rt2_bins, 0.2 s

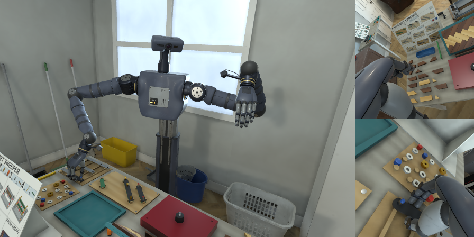R 429 -346 26, 0 0 -100, 97 -26 0, 24, tips 15 28 125, 24 67 125, 7 67 125, -10 41 66, -22 39 60. L 408 454 470, 0 0 -100, -100 0 0, 96, tips 15 12 123, 21 -106 124, 4 -106 125, -13 -107 122, -28 -104 102. Base. Camera 1260 415 718, -92 -24 -30, -27 96 6

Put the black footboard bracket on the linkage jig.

0 128 128 126 128 128 128 190 128 128 128 128 128 128 128 128 128 128 128 128 128 128 128 128 128 128 128 128 128 0 128 128 128 128 128 128 128 128 128 128 128 128 128 128 128 128 128 128
